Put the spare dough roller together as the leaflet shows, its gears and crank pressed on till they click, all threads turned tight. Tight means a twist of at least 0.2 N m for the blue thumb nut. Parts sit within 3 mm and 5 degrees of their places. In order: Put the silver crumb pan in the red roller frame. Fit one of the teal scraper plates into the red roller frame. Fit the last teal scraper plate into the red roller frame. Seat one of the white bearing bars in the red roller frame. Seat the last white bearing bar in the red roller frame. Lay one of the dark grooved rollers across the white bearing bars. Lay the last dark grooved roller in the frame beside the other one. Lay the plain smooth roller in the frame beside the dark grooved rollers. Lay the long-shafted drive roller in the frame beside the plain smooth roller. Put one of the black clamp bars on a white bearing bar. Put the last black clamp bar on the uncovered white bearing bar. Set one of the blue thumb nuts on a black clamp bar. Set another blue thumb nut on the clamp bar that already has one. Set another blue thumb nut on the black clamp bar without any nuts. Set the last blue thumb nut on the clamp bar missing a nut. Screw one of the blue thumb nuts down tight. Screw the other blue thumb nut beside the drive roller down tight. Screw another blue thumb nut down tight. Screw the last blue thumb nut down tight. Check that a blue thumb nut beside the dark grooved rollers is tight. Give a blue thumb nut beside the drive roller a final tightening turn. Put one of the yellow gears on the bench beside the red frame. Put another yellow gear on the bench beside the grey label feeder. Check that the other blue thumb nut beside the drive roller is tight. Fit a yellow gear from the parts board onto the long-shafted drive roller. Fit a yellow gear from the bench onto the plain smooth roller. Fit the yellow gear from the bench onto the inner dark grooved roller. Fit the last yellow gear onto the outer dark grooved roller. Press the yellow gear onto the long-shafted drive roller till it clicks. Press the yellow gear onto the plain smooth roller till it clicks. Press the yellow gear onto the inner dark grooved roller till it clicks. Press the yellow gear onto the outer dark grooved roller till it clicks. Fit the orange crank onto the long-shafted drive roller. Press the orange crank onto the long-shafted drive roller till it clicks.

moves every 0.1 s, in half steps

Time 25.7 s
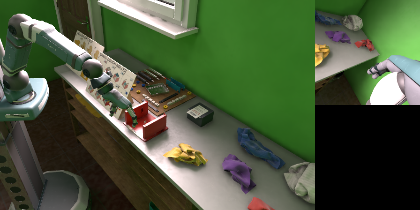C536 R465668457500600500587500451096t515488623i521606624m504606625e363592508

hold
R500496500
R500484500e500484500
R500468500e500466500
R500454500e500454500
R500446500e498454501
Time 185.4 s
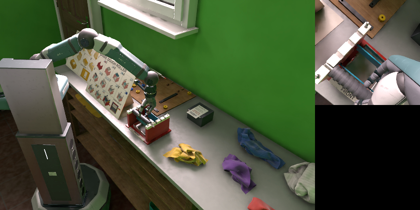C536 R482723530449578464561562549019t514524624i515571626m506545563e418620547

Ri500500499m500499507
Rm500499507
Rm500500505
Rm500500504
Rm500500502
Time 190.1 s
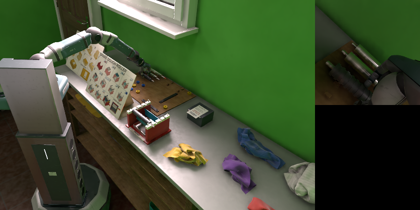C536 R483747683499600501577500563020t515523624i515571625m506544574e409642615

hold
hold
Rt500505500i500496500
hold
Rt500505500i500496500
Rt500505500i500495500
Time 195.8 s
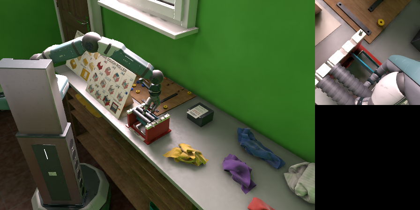C536 R488723535449577462558563551011t515529624i515566625m506544563e422625549

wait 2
R500500500t500508498i502492498m500501500
Rt500503499i501497499
Rt500499500i500501500m500499500
Rt500497500i500503500m500499500
Rt500497500i500503500
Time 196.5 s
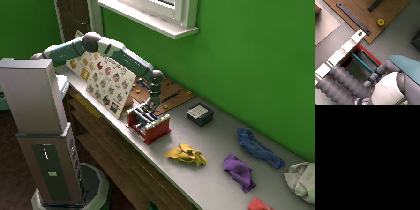C536 R488723535449577462558563551014t516527624i515568625m506544563e422625549

hold
Rt500497500m500500502
Rm500500506
hold
Rm500500506
Rm500500506
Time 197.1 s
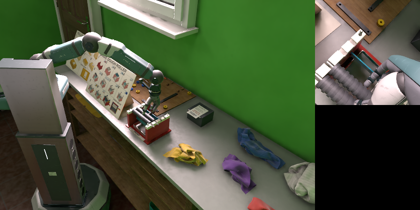C536 R488723535449577462558563551018t515524624i515570625m507544568e422625549

R502496501m500500502
R508478507m500500502
R515460518500498500500m500500502
R523460545499496497500
R527474575499494493500
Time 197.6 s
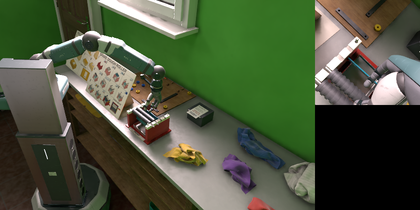C536 R491717539450577462557563552018t515524624i515570625m507543574e422624552

R530492602499492490500
R528504617500490488500
R523512626500492488500
R520512628501492489500
R513512627501492489500
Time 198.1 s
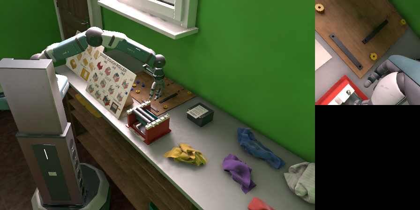C536 R498718569460582458559558556018t515524624i515570625m507543574e422625566

R509512627501490489500
R502512627502490488500
R497512627504492489500
R492510629504492489500
R487512628505492491500
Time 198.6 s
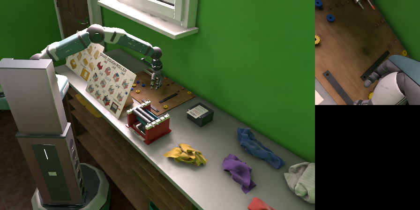C536 R499721601472586457559551562018t515524624i515570625m507543574e421626582

R481512627506492490500
R475512626506492490500
R470508623508492491500
R465510623507492492500
R462510621507492492500
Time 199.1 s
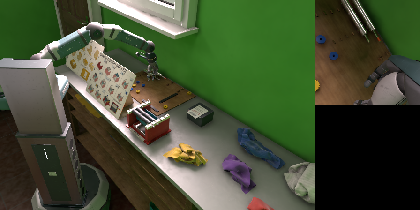C536 R493724633482590460558543569018t515524624i515570625m507543574e416628596

R459510613507492492500
R462508591507494492500
R470506566505494496500
R484502537
R494502515
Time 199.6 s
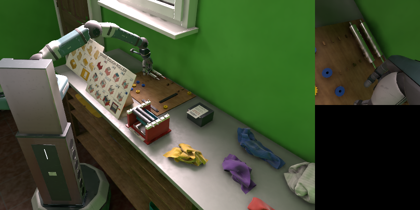C536 R485726653488592463556537574018t515524624i515570625m507543574e412629605

hold
hold
hold
B500500493
B501500481
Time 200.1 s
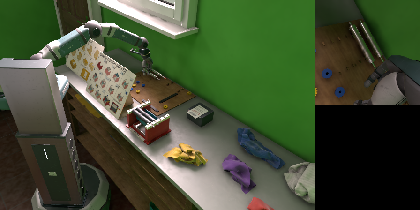C536 R485726654487592464556537574018t515524624i515570625m507543574e412630605

B502500465
R503500499 B503500452
R503500499 B503500441
R502500496 B504500432
R499500497500502500500 B504500426
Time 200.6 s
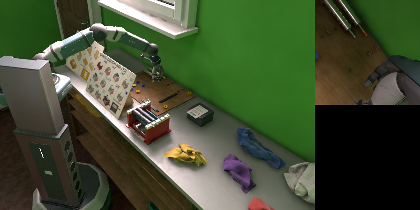C536 R503726628481592466568537563018t515524624i515570625m507543574e421630594

B504500422
R500500500 B504500421
B504500422
B504500427
B504500435
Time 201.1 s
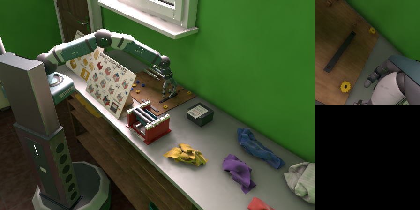C536 R520726580472592474584537539018t515524624i515570625m507543574e432630573

B503500445
R500498502 B502500456
B502500469
R500498502 B501500484
R498500504500498498500
